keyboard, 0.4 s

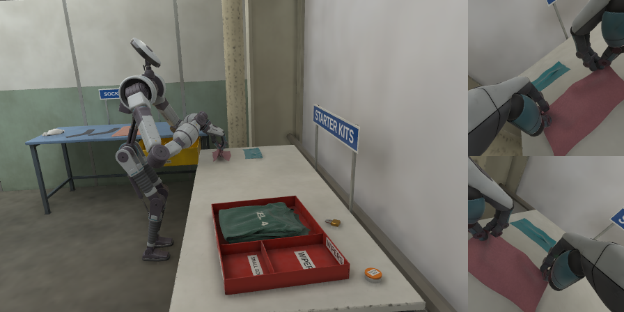R -130 647 2322, 13 99 2, 97 -13 19, 0, tips 21 58 149, 31 69 153, 6 70 153. L -143 669 2508, 9 100 -2, -99 9 10, 0, tips 23 -53 151, 30 -71 154, 6 -66 152. Base. Camera 1539, -1 29 96, 100 4 0

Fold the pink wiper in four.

R> d14 r21 w4 i1 l4 L> d13 r29 w4 l5
